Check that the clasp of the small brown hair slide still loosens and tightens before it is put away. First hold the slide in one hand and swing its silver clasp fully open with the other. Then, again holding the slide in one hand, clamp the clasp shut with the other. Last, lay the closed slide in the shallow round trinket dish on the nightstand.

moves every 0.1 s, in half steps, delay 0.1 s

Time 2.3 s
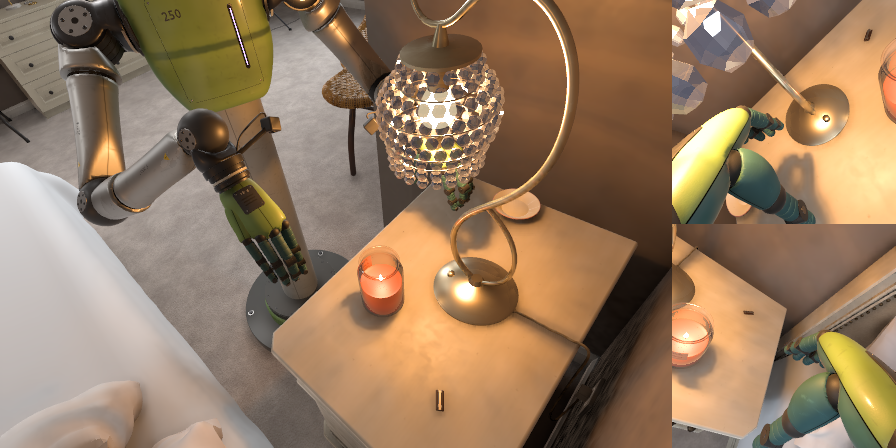C546 R458623357500600501561501421096t515488623i521606624m504606625r487607622l472604602e369614391 L532644405500600501440500580096t515512623i521394624m504394625r487393622l472396602e516633501

hold
Rm500498500
Ri498500500m500481499r500489501l500498501
Ri496500500m500456485r500458494l502476507
Ri495500500m502445462r502437467l506446496
Rm502460457r503450448l507440468
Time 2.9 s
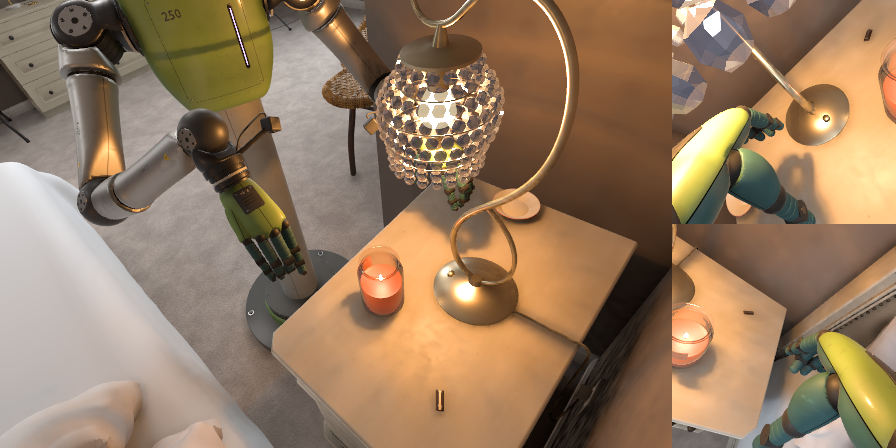C546 R458623357500600501561501421085t515488623i518605624m504571617r487576620l473588608e369614391 L532644405500600501440500580096t515512623i521394624m504394625r487393622l472396602e516633501

Ri498500500m502483470l505462455
Rl501489465
Rm500499494l500500486
Ri500499500m500500495r500501495l500501494
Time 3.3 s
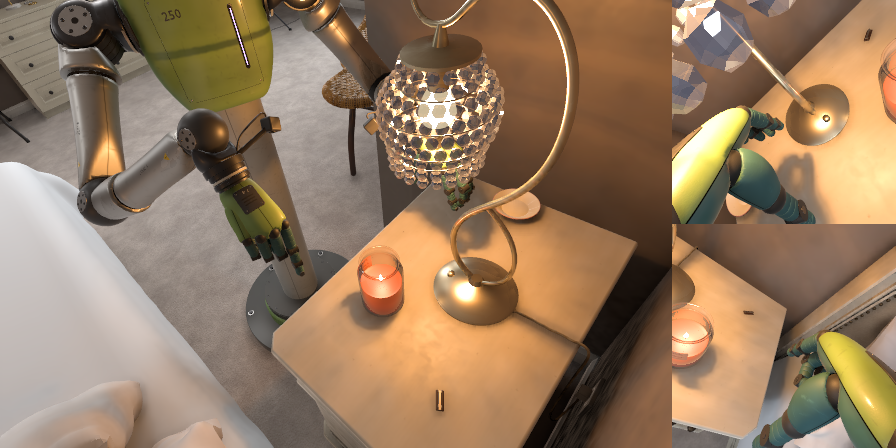C546 R458623357500600501561501421072t515488623i515605624m506543579r490539571l478538564e369614391 L532644405500600501440500580096t515512623i521394624m504394625r487393622l472396602e516633501

R480504500500496500500t500505501i500496501 L479508515500504500500
R450510496500492500500i500495501 L445520540499508498500
R429514494500490500500t500505501i500491501 L420524550497510500500
R424514493500488500500t500507501 L414522542497512500500
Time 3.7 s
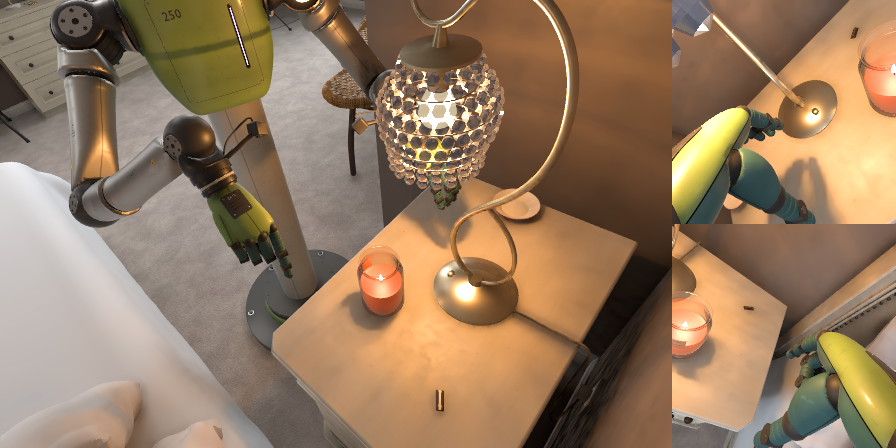C546 R451625357500600501564501423065t515492624i516600625m506543574r490540566l478539560e364614392 L524647411501600500443500582096t515512623i521394624m504394625r487393622l472396602e513634506

R424514493500486500500t500506500i500494500 L411514520497512500500
R427514494500488500500t500505500i500495499 L409504496497514500500
R428516492500488500500t500504500i500495497 L409496479499514498500
R429516494500488500500t500505500i500493493 L406490469499514498500
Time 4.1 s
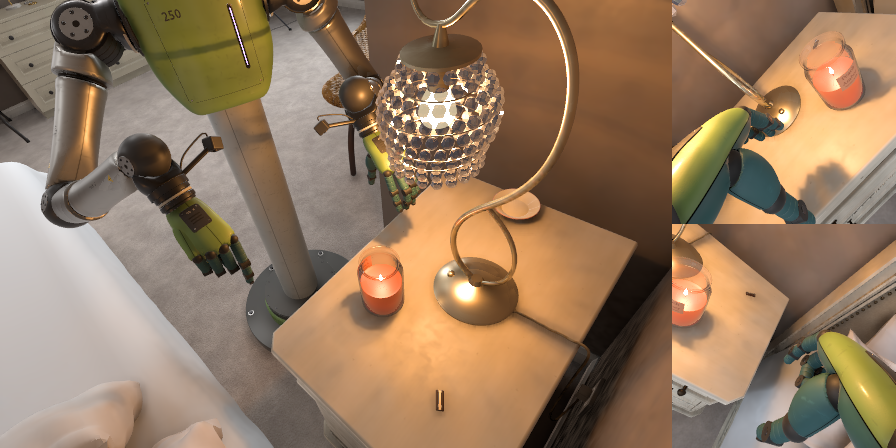C546 R435628355500600500571500430053t515499624i516591625m506543574r490540566l478539560e346616395 L505649413501600498451503587096t515512623i521394624m504394625r487393622l472396602e505637513

R424514493500488500500t500505498i500495492 L402488462497514500500
R424514493500488500500t500504496i500496492 L403488461497514500500
R428514495500488500500t500505492i500496492 L404490463497514500500
R428514493500488500500i500495492 L404490463498514501500
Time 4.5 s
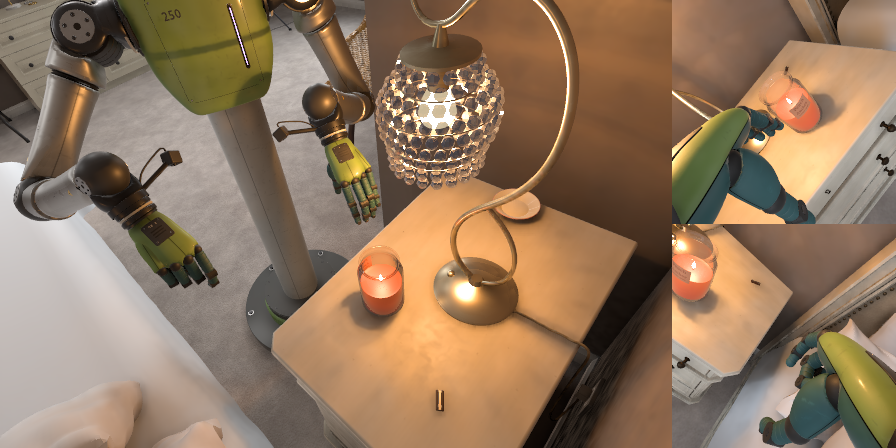C546 R418631354500600500577500437043t516506622i516583615m506543574r490540566l478539560e329614401 L483647405502600495461505592096t515512623i521394624m504394625r487393622l472396602e497642502

R445510495500490500500t499506491i500495494 L402488460497514500500e466508436
R476504497t500505492i501495497 L403488461497512500500e489500429
Rt500505493i500496499 L431492473498510501500e495496449
Rt501504495i501495500 L469496488e496498478
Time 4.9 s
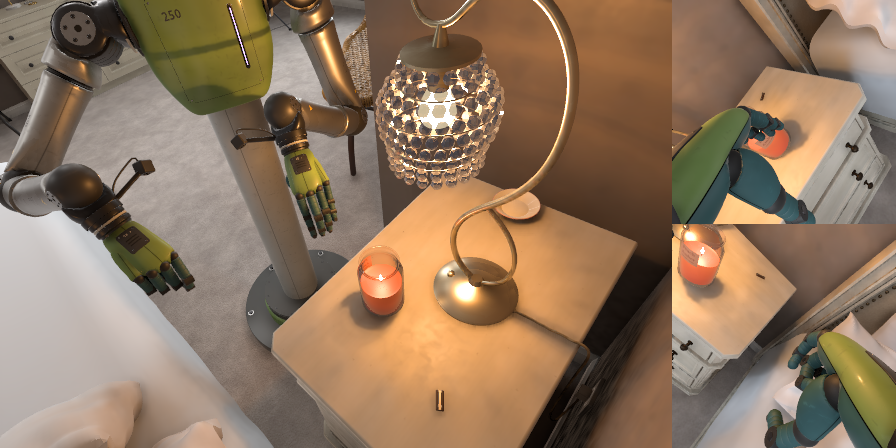C546 R409633353500600500581500441032t515513611i516576608m506543574r490540566l478539560e319610405 L462644397502600494470507595096t515512623i521394624m504394625r487393622l472396602e490643488

Rt501504497i501495500
Rt501505498i501495500 L503500500500500500500
R500502500i500495500
Rt500505499i500495500
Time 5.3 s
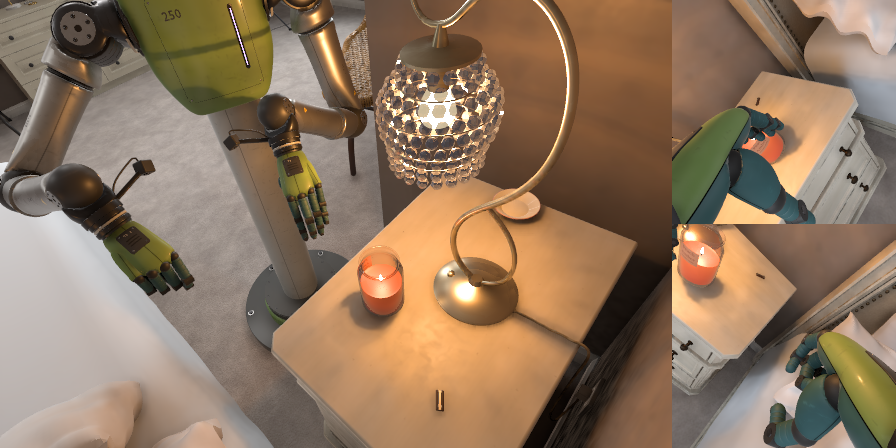C546 R409633353500600500581500441024t516518607i517570608m506543574r490540566l478539560e319610405 L461644396502600493471507596096t515512623i521394624m504394625r487393622l472396602e490643485

Rt500504500i500495500
Ri501495500
Rt501504500i501495500 Lt502499500i500498499
Rt501504500i501495500 Lt521490502i503489495m500493499r500498500
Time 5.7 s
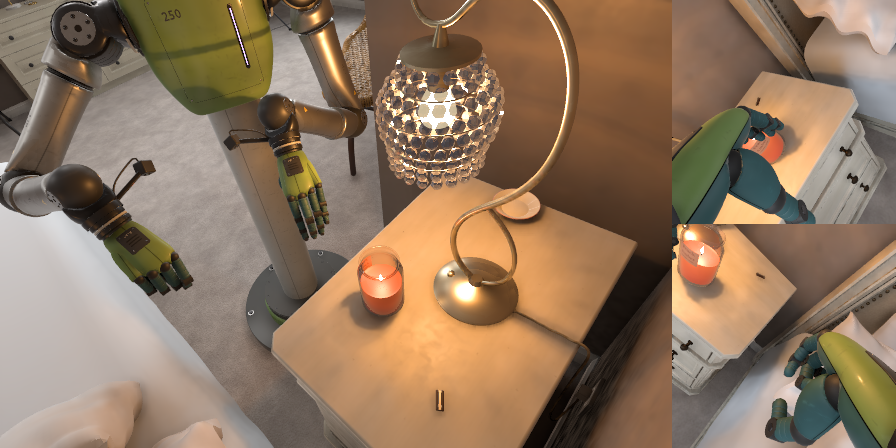C546 R409633353500600500581500441016t516523607i518564608m506543574r490540566l478539560e319610405 L461644396502600493471507596096t515512623i521394624m504394625r487393622l472396602e490643485

Rt501505500i500495500 Lt548456496i507477487m500479495r498488496l497497498
Rt500504500i500495500 Lt553425477i511465474m501462484r494477489l491493495
Rt500504500i500496500 Lt531417463i510469473m502464480r491468478l486486488
Rt500504500 Lt506442468m502473479l483483481
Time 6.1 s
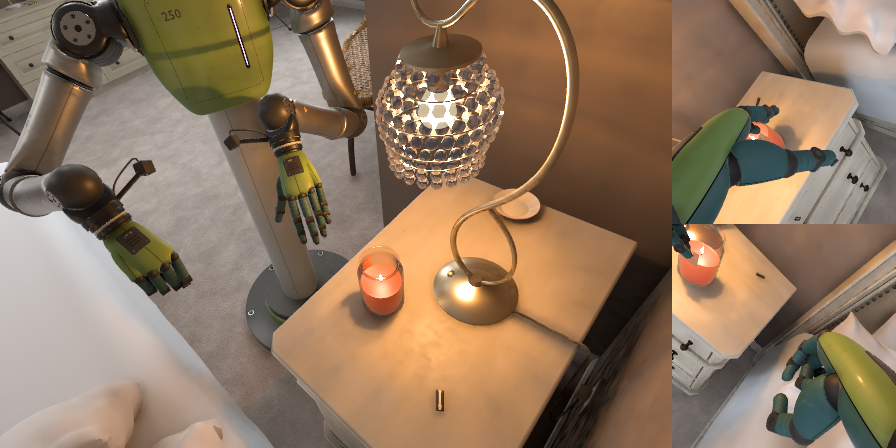C546 R409633353500600500581500441007t517529607i518558608m506543574r490540566l478539560e319610405 L461644396502600493471507596076t571456613i530368609m504362615r483375614l466392600e490643485

Rt500504500 Lt499475483m501487487r496485485l487487485
Rt500505500 Lt495490494i501495493m500494493r498492491
Rt500505500 Lt496496499i501496495l497497495
Lt497496499
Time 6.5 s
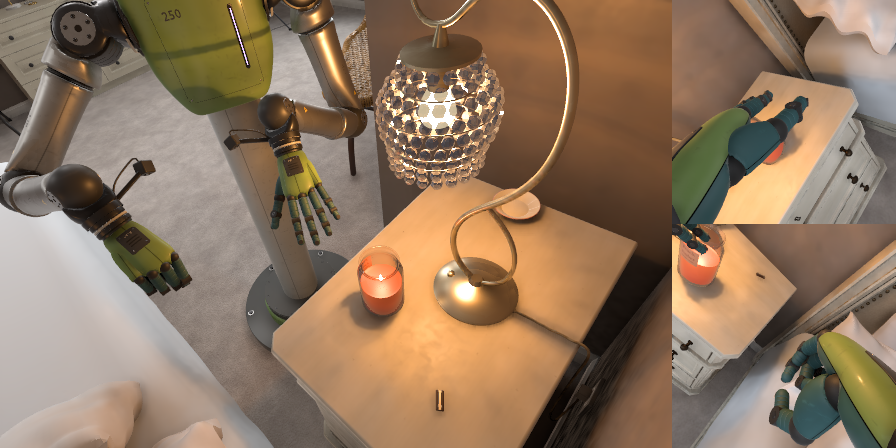C546 R409633353500600500581500441001t517534607i518557608m506543574r490540566l478539560e319610405 L461644396502600493471507596050t571415588i534357597m506343598r477353595l451377584e490643485

Rt501501498i501497498r500500499l500501499 L501500484500498500500i500502502m500504505r501507508l501503503e508496484
Rt500502500i500499500 L504500448500494500500i499508509m500510512r501513514l502508509e522486445
Rt501502498i501497498m500500499 L510498414500492500500i499510510m500512512r501513513l503510511e534474414
Rt500499501i500501501m500501500l501500501 L512498403498492501500i498512511m500511510r502515513l503513511e532466408
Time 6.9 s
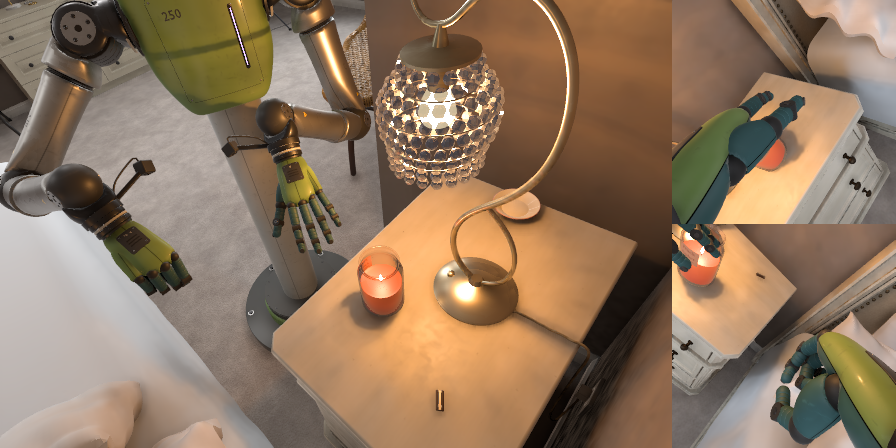C546 R409633353500600500581500441000t518537606i519556607m506543574r490540566l478539559e319610405 L461644388502600493468507595043t569412587i533360601m506349606r478362604l452382589e492642479

Rt500500501r500500501 L510496404497490500500i498513510m500511509r501506505l501505504e526462413
Rm500500501 L509496403497490500500i499506505m500506505r501507505l501506504e524456414
Rt500501500 L512496403498492501500i499505504m500508506e512458420
L514498406498492501500i500501501m500501500r500501500l501502501e492468434
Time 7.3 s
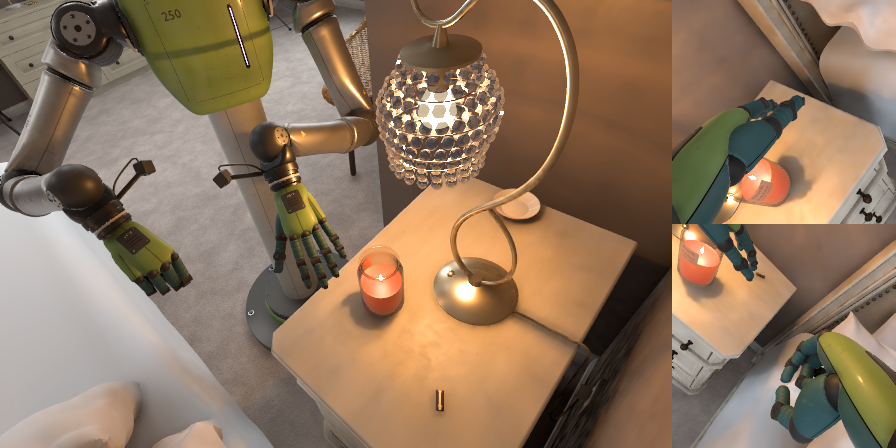C546 R409633353500600500581500441000t518537607i519556608m506544574r490540566l479539560e319610405 L464643369503600493463508592030t569412587i532373611m506361616r479371612l454391596e498633459

L517502411497490500500t499500500i500503502m500502501r500502501l501502502e481472442
L525510418497490500500t500500499m500502501r500501500l500501501
L535516428500488500500i500501500
L547524439501484502500t501501500
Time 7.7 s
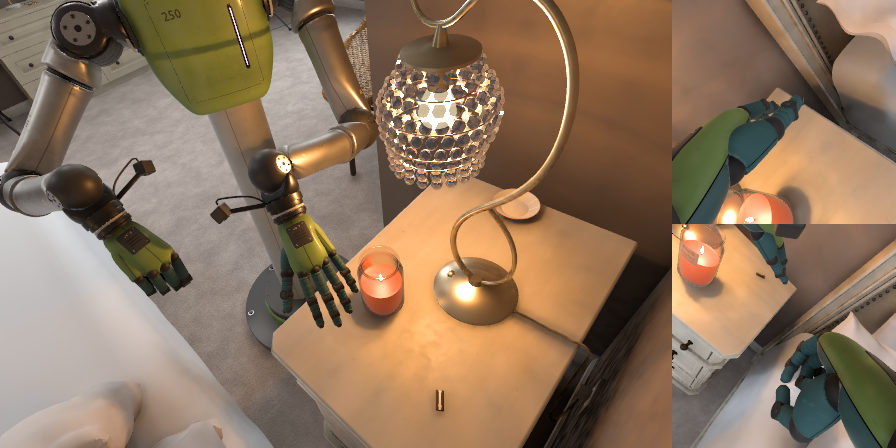C546 R409633353500600500581500441000t518537607i519556608m506544574r490540566l479539560e319610405 L469645348504600493455508589027t568412586i531375613m506365618r480375614l455394599e496626446

L558532446501482502500
L569540455501482502500
L575546461502480503500
L579548463502480503500
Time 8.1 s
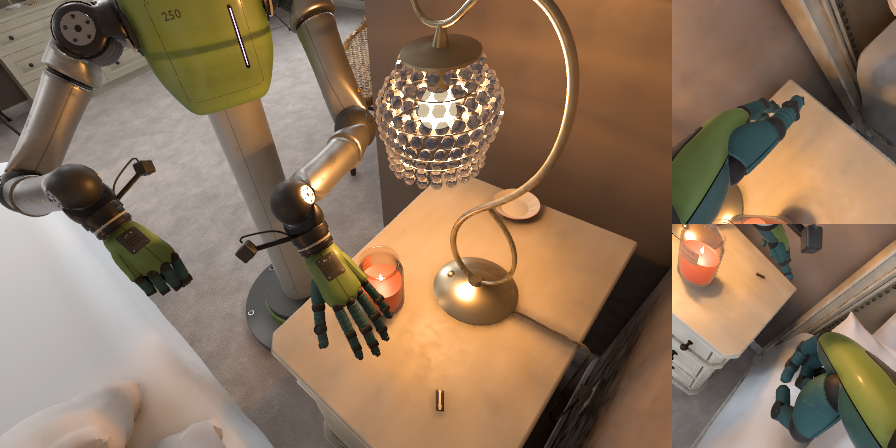C546 R409633353500600500581500441000t518537607i519556608m506544574r490540566l479539560e319610405 L483652336503600496443505582027t569413586i531375613m506366619r480375614l455394599e494622440

L576546465501480502500
L579548466503480500500
L565542473503484500500
L532520487500490500500
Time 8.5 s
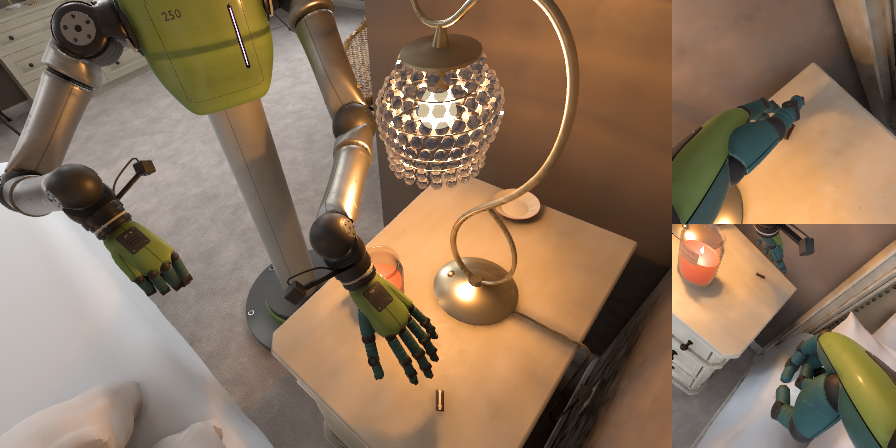C546 R409633353500600500581500441000t518537607i519556608m506544574r490540566l479539560e319610405 L500662329501600499431502573027t569413586i531375613m506366619r480375614l455394599e494616434

L508506497
L500502500500500500500
hold
hold
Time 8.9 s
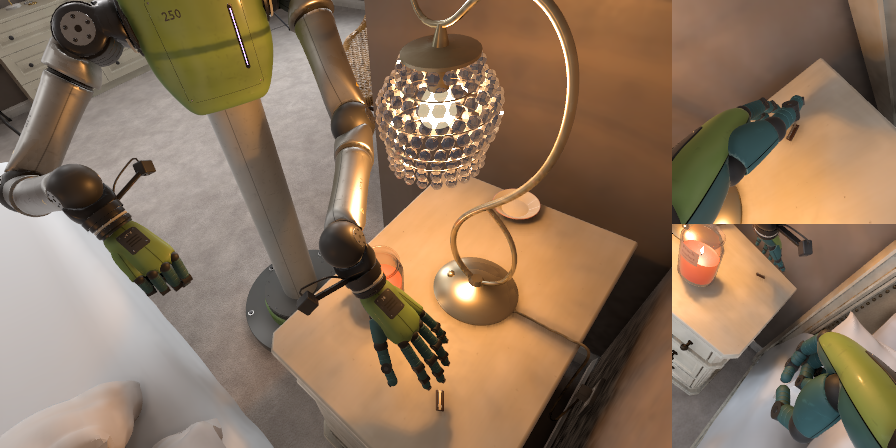C546 R409633353500600500581500441000t518537607i519556608m506544574r490540566l479539560e319610405 L502664328501600499429501571027t569413586i531375613m506366619r480375614l455394599e493614432

L490526500500498500500
L482552498
L479560498500498500500
L484556499500496500500
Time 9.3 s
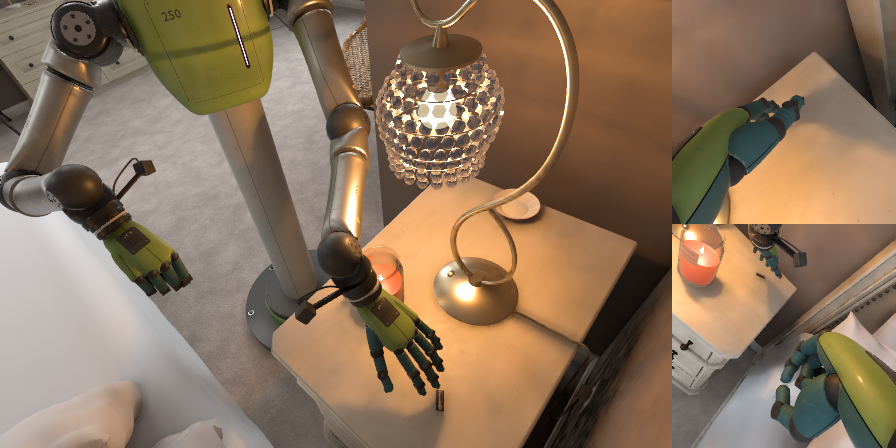C546 R409633353500600500581500441000t518537607i519556608m506544574r490540566l479539560e319610405 L500671328501600499429501570027t569413586i531375613m506366619r480375614l455394599e491614431

L499546496
L513532493e500480483
L515522494e507480485
L515516497e503484488
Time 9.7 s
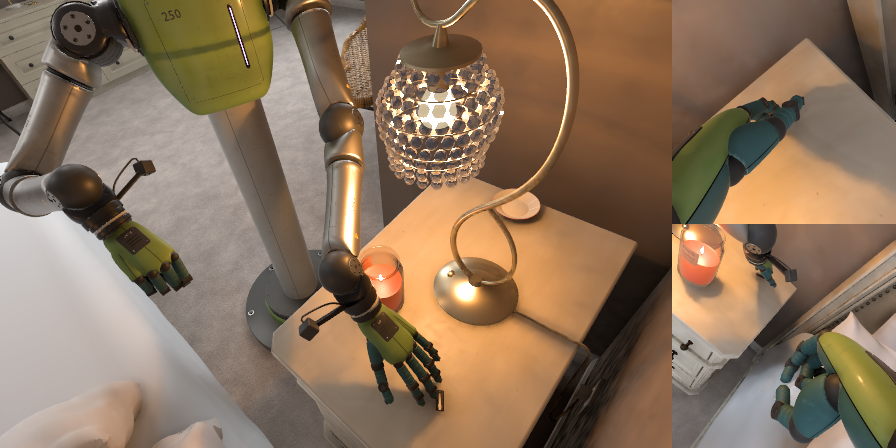C546 R409633353500600500581500441000t518537607i519556608m506544574r490540566l479539560e319610405 L500680327501600499428501569027t569413586i531375613m506366619r480375614l455394599e487612428

L509512496e499486488
L509512496
L506508498
L503506500501500502500
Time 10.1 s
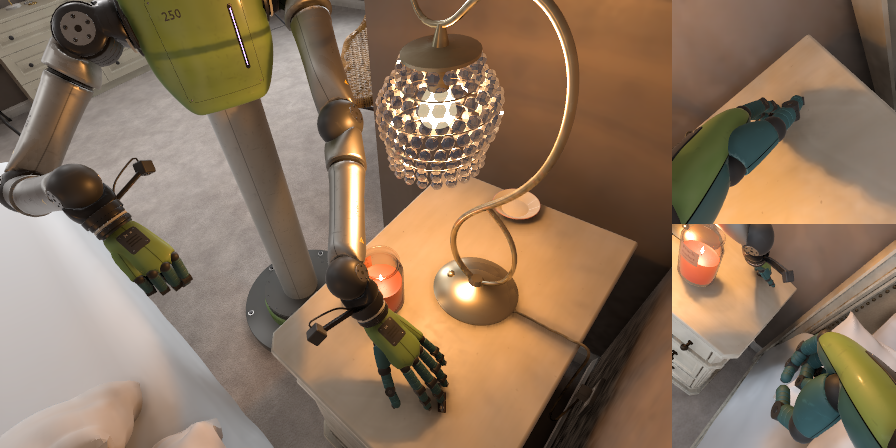C546 R409633353500600500581500441000t518537607i519556608m506544574r490540566l479539560e319610405 L502683326501600499428502569027t569413586i531375613m506365618r480375614l455394599e487609425

Lm500502502
Lm500503502
L498504504
L484504504501504502500m500504502
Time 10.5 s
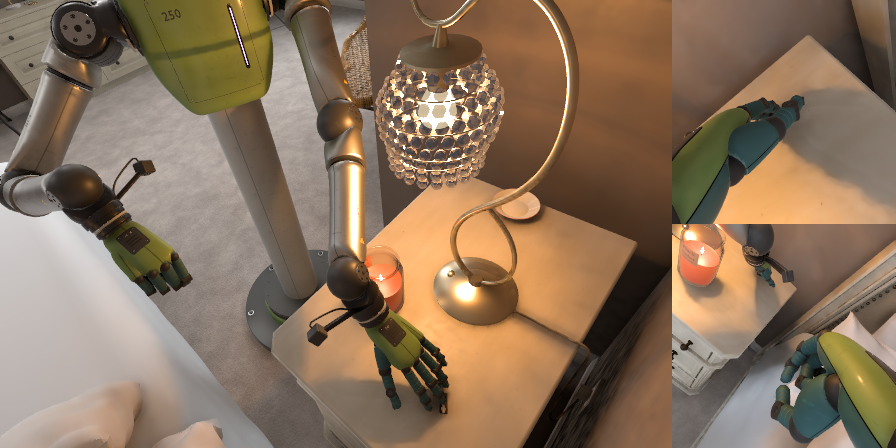C546 R409633353500600500581500441000t518537607i519556608m506544574r490540566l479539560e319610405 L503683326501600499428502569028t569413586i531375613m506365618r480375614l455394599e487608425

L466504507501508502500e509510509
L455502510503508500500
L452498512503510500500m500499500
L450500516501512502500
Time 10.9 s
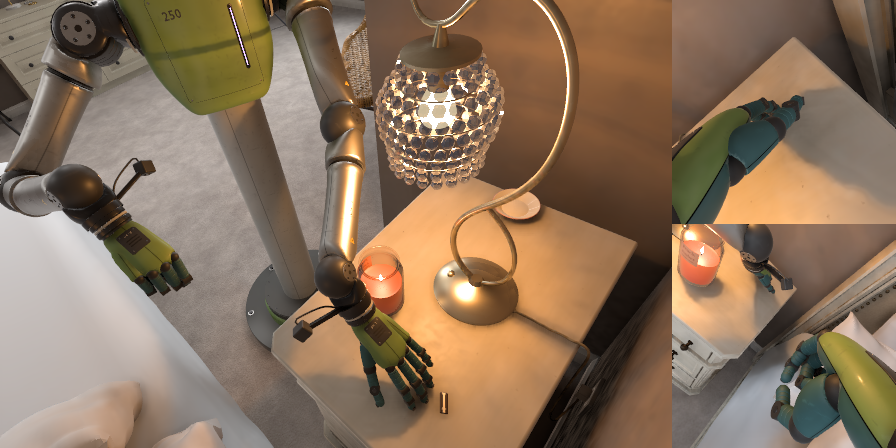C546 R409633353500600500581500441000t518537607i519556608m506544574r490540566l479539560e319610405 L495683327501600500431501573026t569413586i531375613m506368620r480375614l455394599e488611427

L452500519501512502500
L452500519500510500500
L454500521500510500500
L460500524503510500500
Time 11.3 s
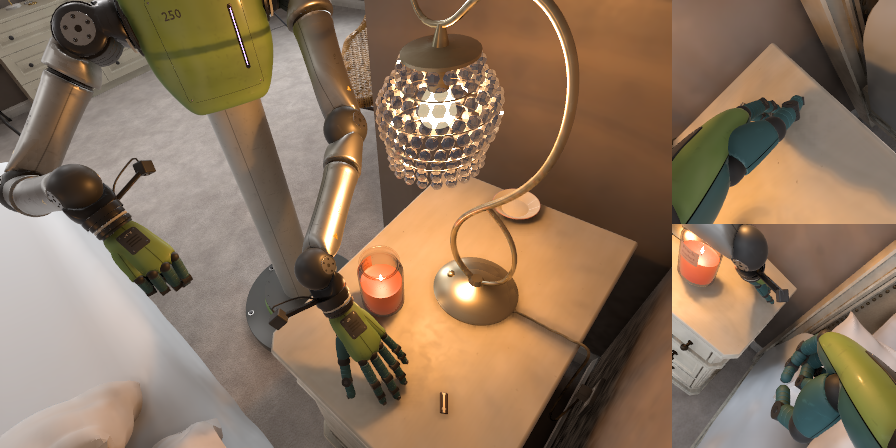C546 R409633353500600500581500441000t518537607i519556608m506544574r490540566l479539560e319610405 L484683331501600500438501578027t569413586i531375613m506367620r480375614l455394599e489616432

L466500522503510500500
L482500513
L495500503
hold
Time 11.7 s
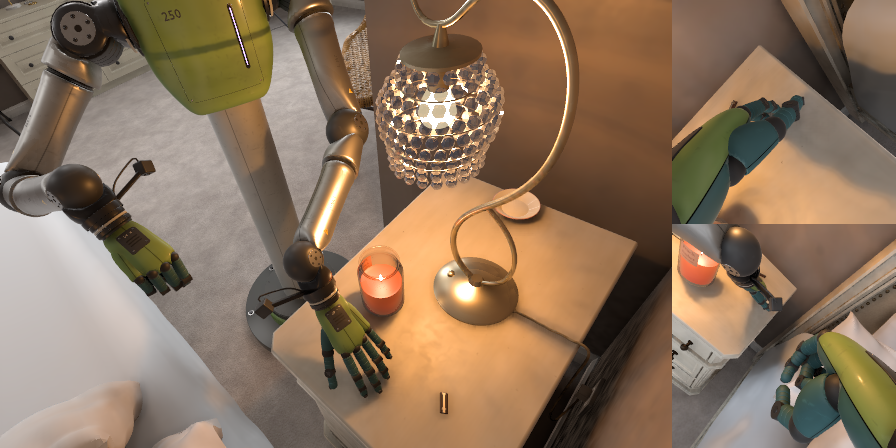C546 R409633353500600500581500441000t518537607i519556608m506544574r490540566l479539560e319610405 L479683335501600501442500582027t569413586i531375613m506367620r480375614l455394599e489620436

hold
L515480490498496501500
L532464479498492501500
L550470477501488502500
L561486478501488502500
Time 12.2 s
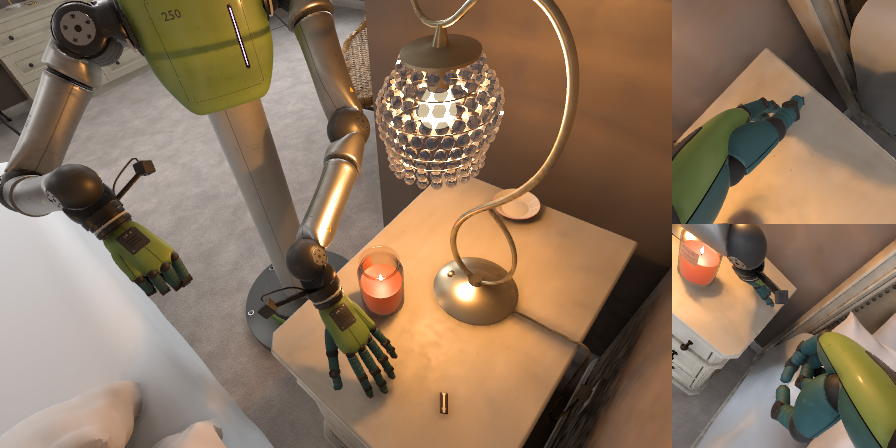C546 R409633353500600500581500441000t518537607i519556608m506544574r490540566l479539560e319610405 L482679333500600500440500580027t569413587i531375613m506367620r480375614l455394599e491618434

L568492478501488502500
L569494480500488500500
L562498483500490500500
L552506487500492500500
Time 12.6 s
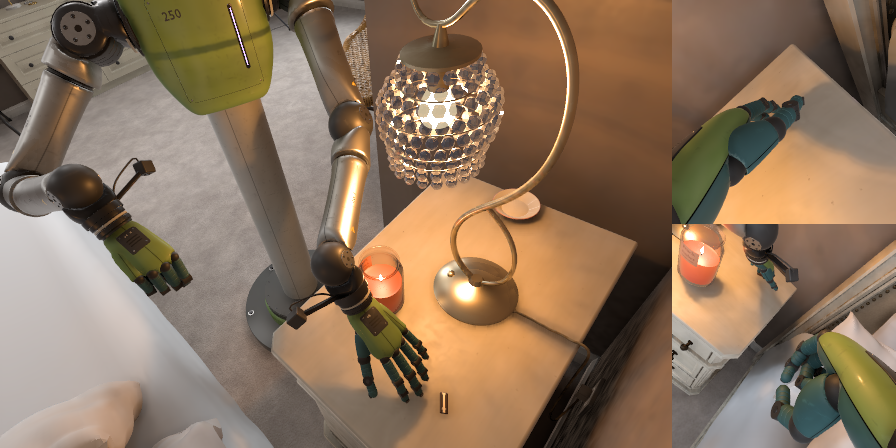C546 R409633353500600500581500441000t518537607i519556608m506544574r490540566l479539560e319610405 L496677328499600501432499574027t569413587i531375613m506367620r480375614l455394599e492612430

L536514489500494500500
L524520493
L513514498
hold
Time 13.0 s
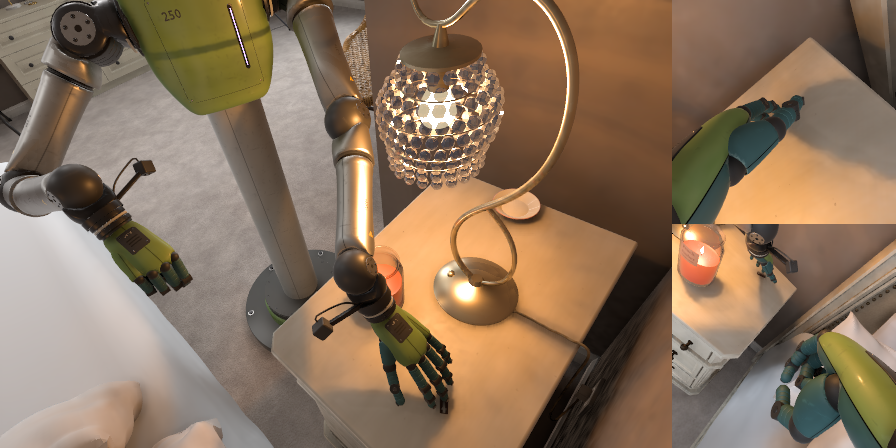C546 R409633353500600500581500441000t518537607i519556608m506544574r490540566l479539560e319610405 L505679326499600502429498571027t569413587i531375613m506367620r480375614l455394599e491607425

L500500500
hold
hold
hold
L500506500
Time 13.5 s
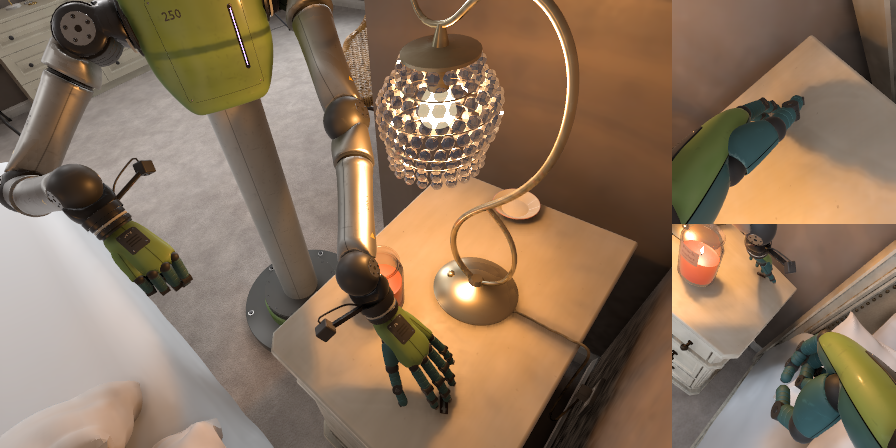C546 R409633353500600500581500441000t518537607i519556608m506544574r490540566l479539560e319610405 L505680326499600501429498571027t569413587i531375613m506367620r480375614l455394599e490607425

L500512500
L499512498
L500510500
Lm500501500
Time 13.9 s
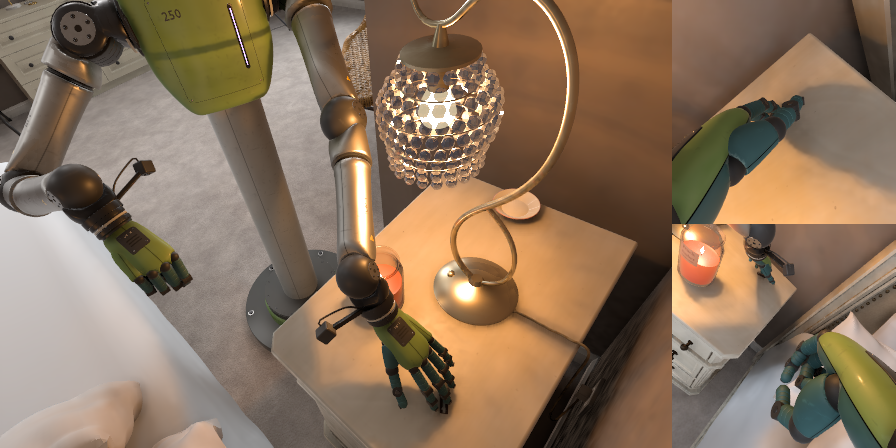C546 R409633353500600500581500441000t518537607i519556608m506544574r490540566l479539560e319610405 L505682326499600501429499571027t569413587i531375613m505366619r480375614l455394599e489606424

L498504501
hold
hold
L497500500
L493502500
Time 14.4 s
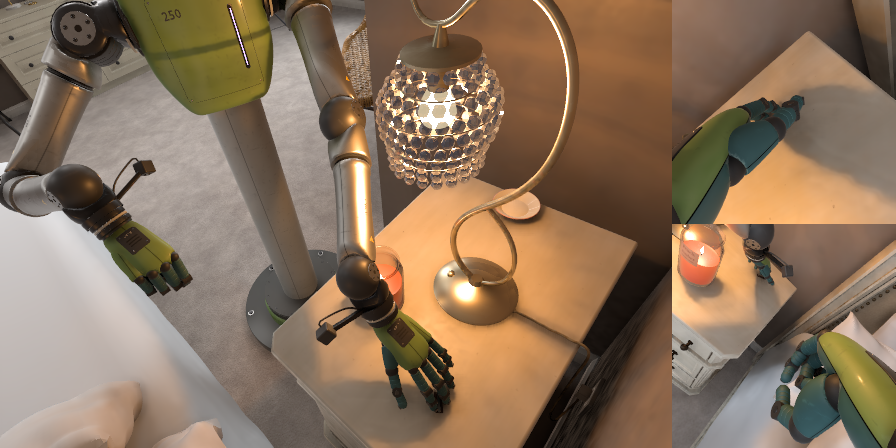C546 R409633353500600500581500441000t518537607i519556608m506544574r490540566l479539560e319610405 L505683326499600501429498571026t569413587i531375613m505367619r480375614l455394599e488606424

L487504502500502500500
L482504506
L477502506500502500500
L473502507500504500500
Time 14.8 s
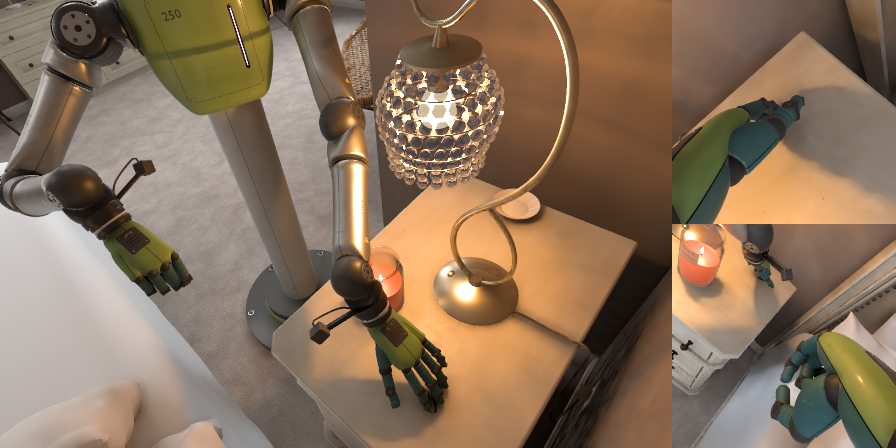C546 R409633353500600500581500441000t518537607i519556608m506544574r490540566l479539560e319610405 L502683326499600501430498571027t569413587i531375613m505366619r480375614l455394599e488608425

L471502508
L475502506501502502500m501501501
L485502503501502502500
L494500502
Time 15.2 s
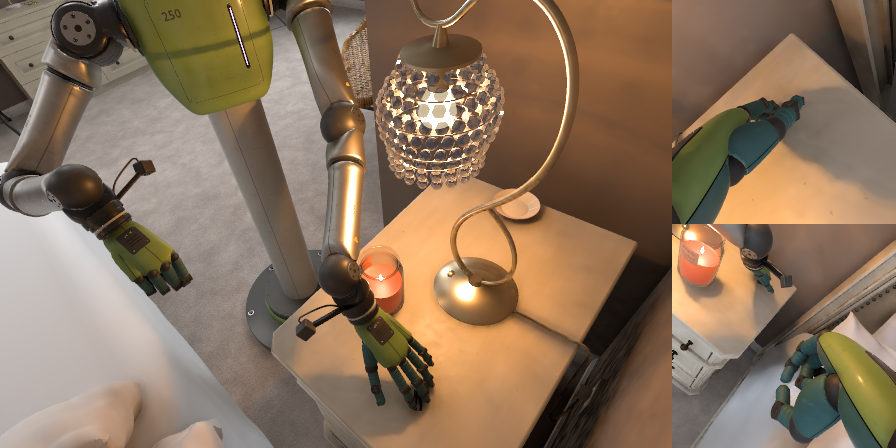C546 R409633353500600500581500441000t518537607i519556608m506544574r490540566l479539560e319610405 L496683328499600501432498573027t569413587i531375613m505365618r480375614l455394599e488611428

Lm501502502
hold
Lm500503502
hold
L492502503500502500500e510502503
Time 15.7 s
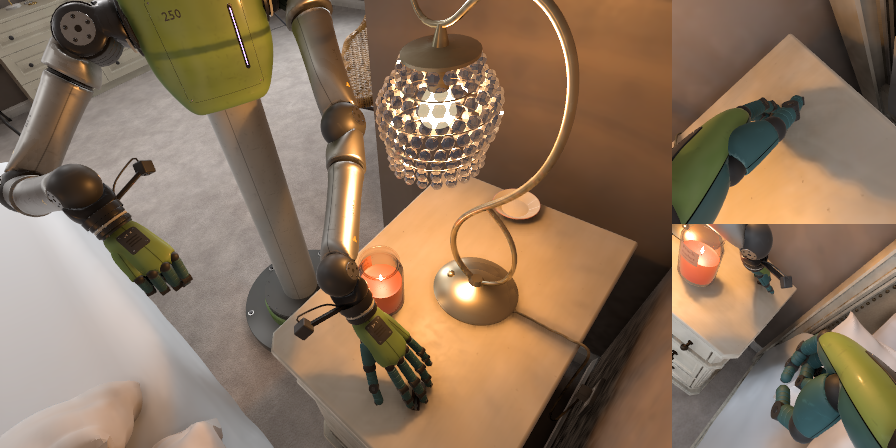C546 R409633353500600500581500441000t518537607i519556608m506544574r490540566l479539560e319610405 L496683328499600501432498573027t569413587i531375613m506365619r480375614l455394599e488612428

L483502507500504500500m500503502
L477502512501508502500
L466500514501510502500
L462502520500510500500m501504501
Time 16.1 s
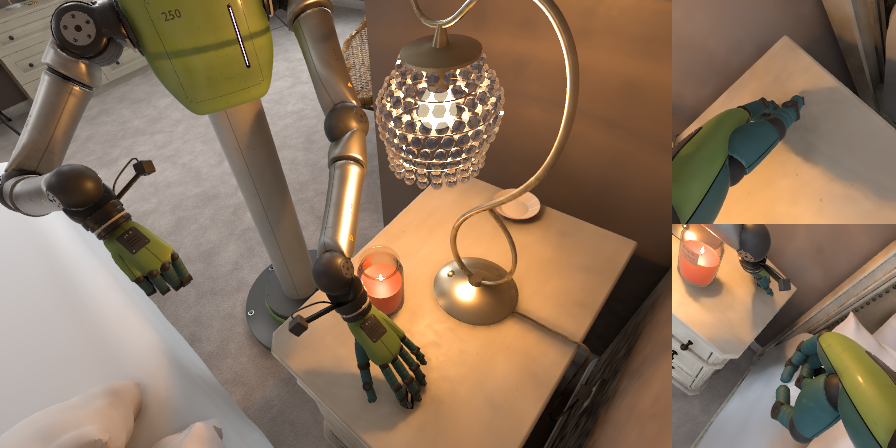C546 R409633353500600500581500441000t518537607i519556608m506544574r490540566l479539560e319610405 L493683329499600501434499575027t569413587i531375613m505366619r480375614l455394599e490613430

L461502521500512500500
L462502522501512502500
L461500525501512502500
L466500524501510502500m500501501
